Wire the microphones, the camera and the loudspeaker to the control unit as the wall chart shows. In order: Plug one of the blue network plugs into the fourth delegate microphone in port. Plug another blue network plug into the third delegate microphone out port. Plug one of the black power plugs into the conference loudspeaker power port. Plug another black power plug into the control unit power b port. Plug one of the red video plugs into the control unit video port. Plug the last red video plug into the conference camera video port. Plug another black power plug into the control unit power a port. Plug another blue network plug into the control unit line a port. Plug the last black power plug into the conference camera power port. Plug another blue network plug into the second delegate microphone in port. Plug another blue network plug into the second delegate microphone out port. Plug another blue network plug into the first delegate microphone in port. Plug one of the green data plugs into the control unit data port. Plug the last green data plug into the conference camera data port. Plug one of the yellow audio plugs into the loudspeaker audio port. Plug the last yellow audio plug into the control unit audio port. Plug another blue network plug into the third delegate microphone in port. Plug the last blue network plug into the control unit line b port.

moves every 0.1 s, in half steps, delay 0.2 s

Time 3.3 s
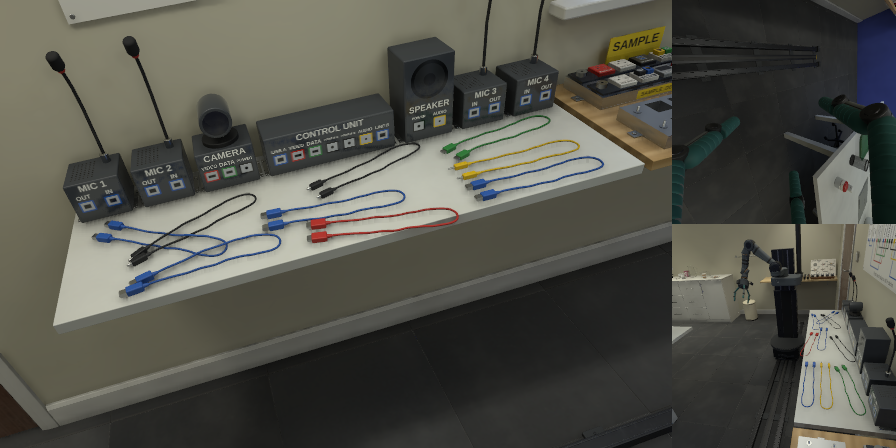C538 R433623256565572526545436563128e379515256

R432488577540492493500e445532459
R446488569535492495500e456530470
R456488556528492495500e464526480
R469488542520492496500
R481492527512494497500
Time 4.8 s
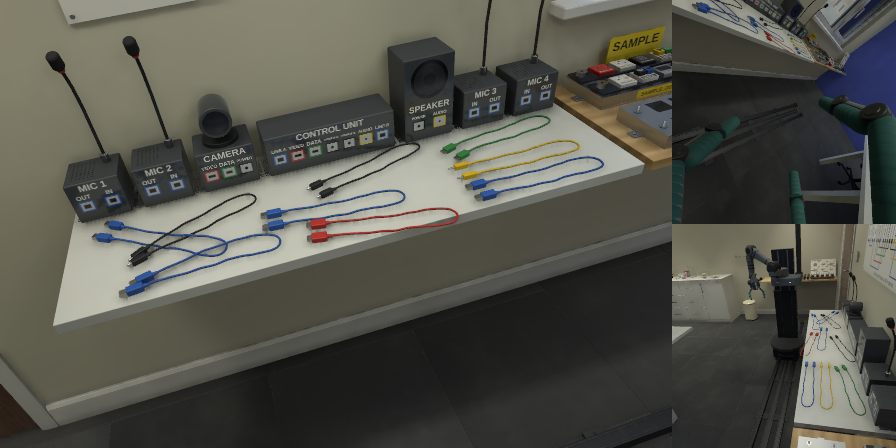C538 R413617282566545559534411530128e366525247

B528499528
B533498533
R503502501 B538497537
B542496541
B547494544
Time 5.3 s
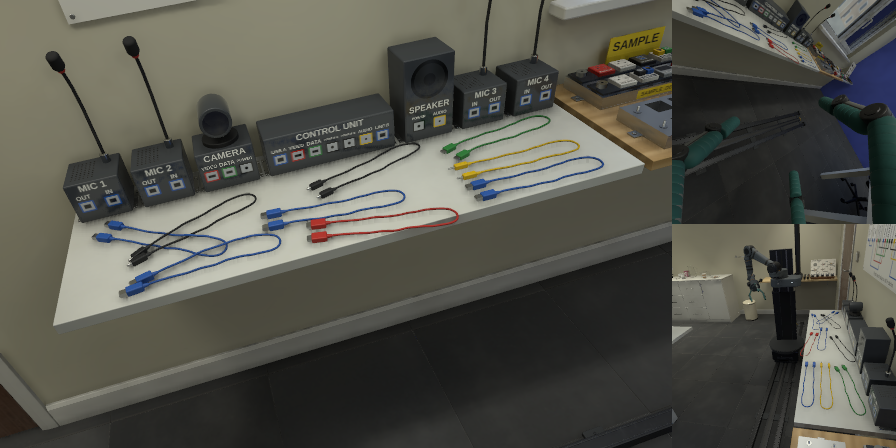C538 R429617296560546566531411534128e387525257

B551491548
B554489551
B558486554
B562483557
B563480558
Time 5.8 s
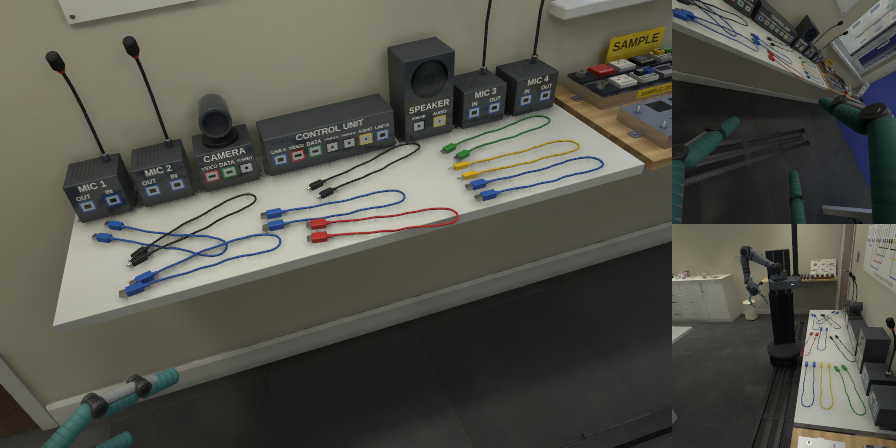C538 R455617321547546575524411539128e423525275

B565475560
B565472562
B565469563
B564465563
B564461563
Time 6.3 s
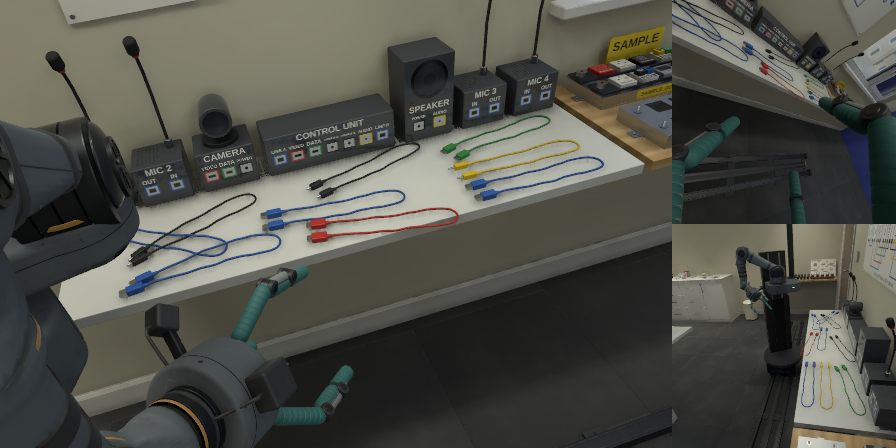C538 R487617353529546584515411543128e466525301

B561459562
B558457562
B554455561
B550454559
B547453558
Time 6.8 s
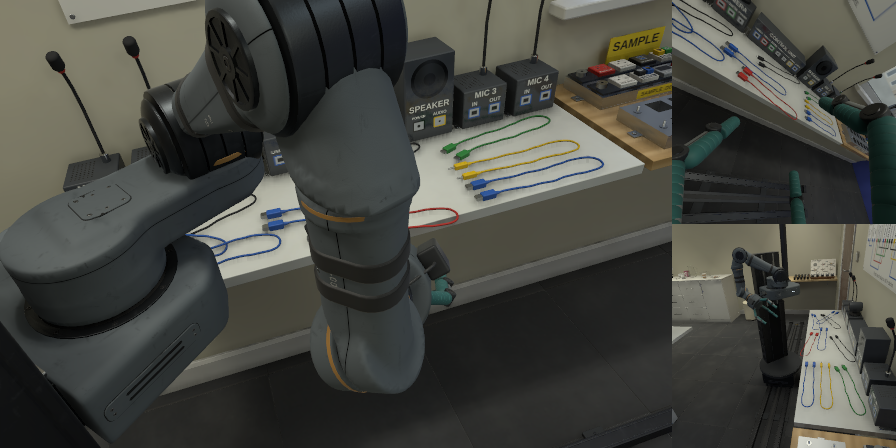C538 R517617388506546589503411546128e508525328

B543453556
B539455553
B534457550
B529458547
B525461543
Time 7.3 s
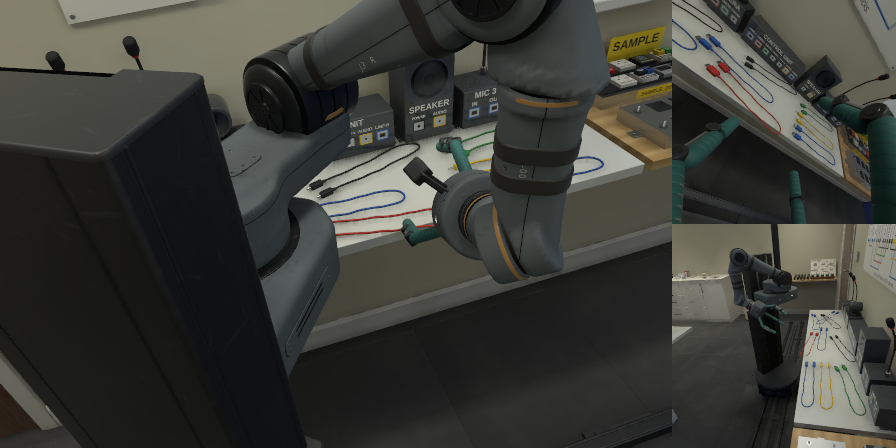C538 R536617411490546588495411545128e540525353

B522465539
B518469535
B514472530
B512476526
B509481521
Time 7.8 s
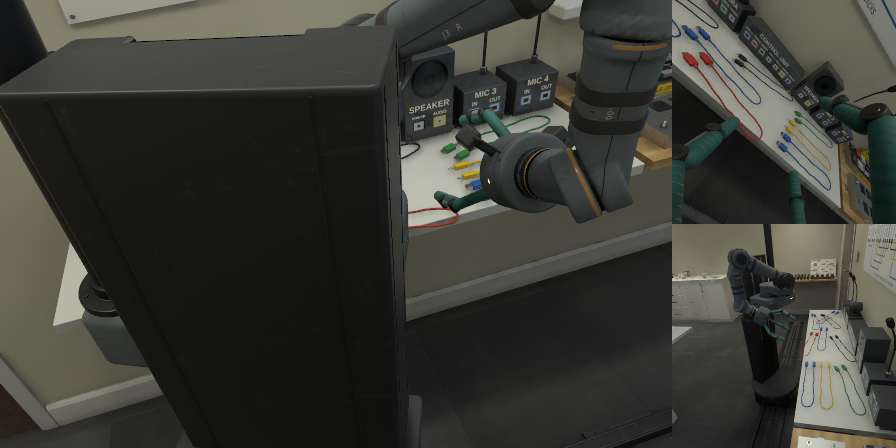C538 R547617427476546586488411544128e559525369

B506485517
B505489512
B503494507
B501497503
B501497504
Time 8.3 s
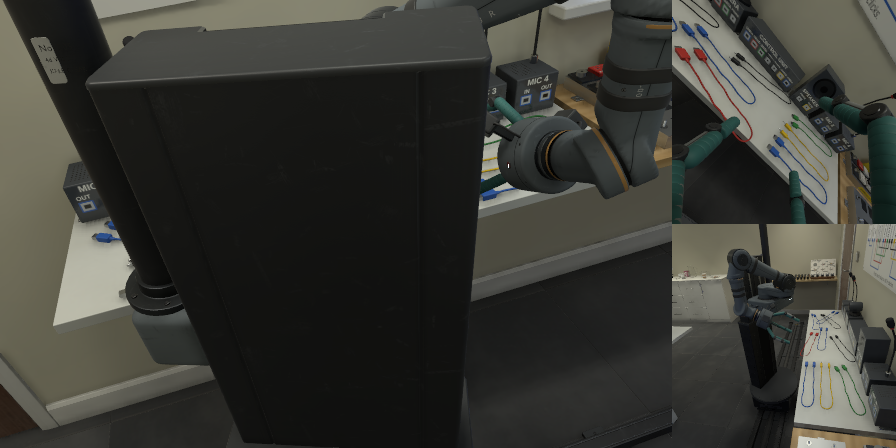C538 R551617433471546584485411543128e566525375

B503493508
B505488514
B506483519
B508478525
B510473530
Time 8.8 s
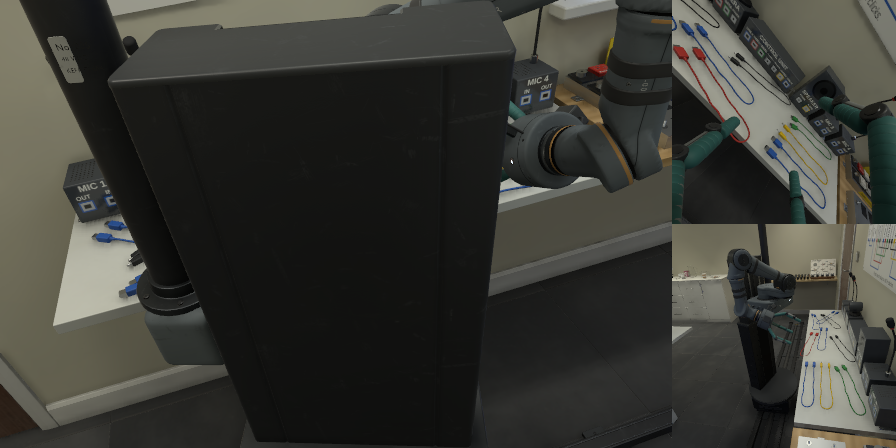C538 R552617436468546583484411543128e569525379

B510469534
B511464538
B511460543
B511455547
B511450551
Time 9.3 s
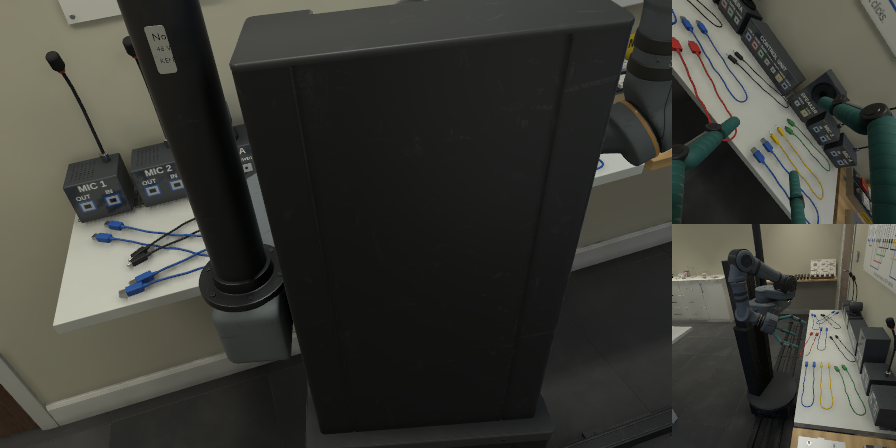C538 R558617446458546579478411540128e583525393

B509445554
B508440557
B506437559
B503433561
B500431563
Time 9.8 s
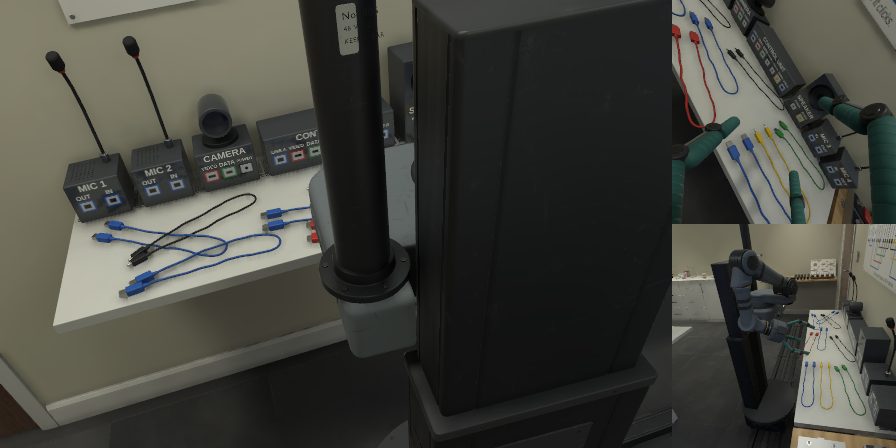C538 R569617462442546567470411535128e605525414

B496429564
B493428565
B490428565
B486428566
B482428567
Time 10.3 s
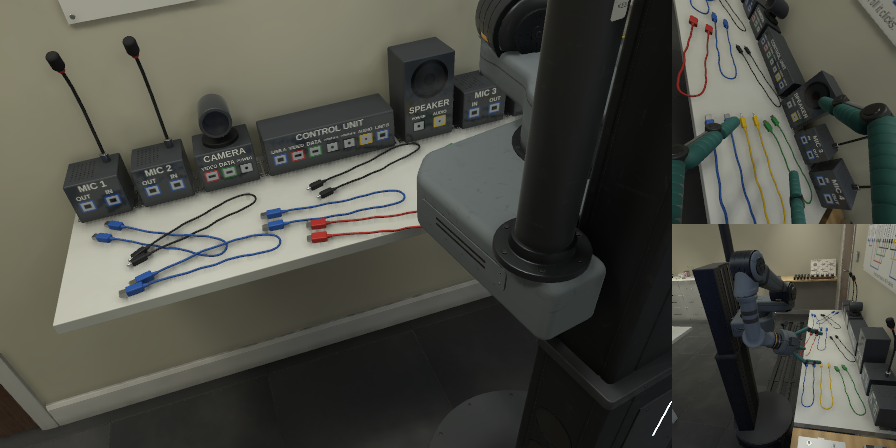C538 R581617474428546553463411527128e629525436

B478431565
B476434563
B474437562
B472441560
B471445557
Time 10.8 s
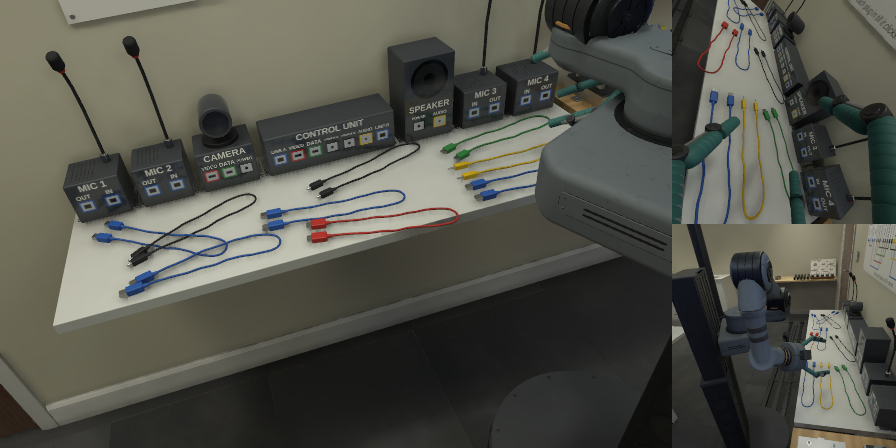C538 R597617481417546532457411516128e651525455

B470449555
B470455552
B471460549
B472464545
B474469541
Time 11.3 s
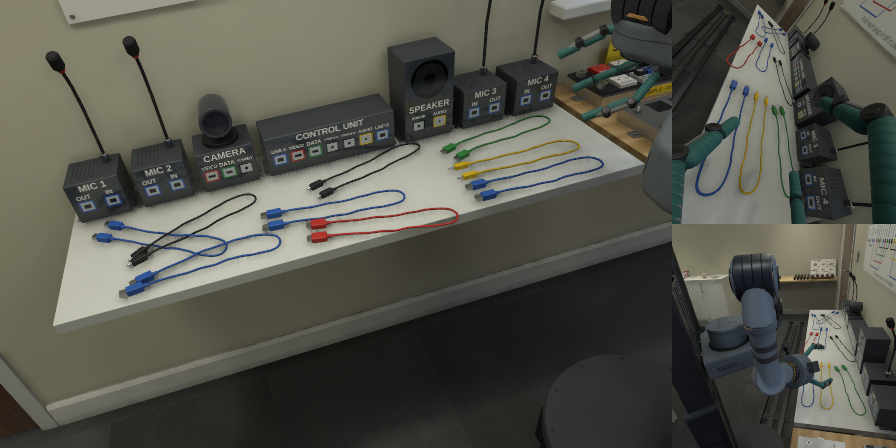C538 R607617483412546516455411508128e667525468

B476473537
B479477532
B482482527
B485486521
B488489517
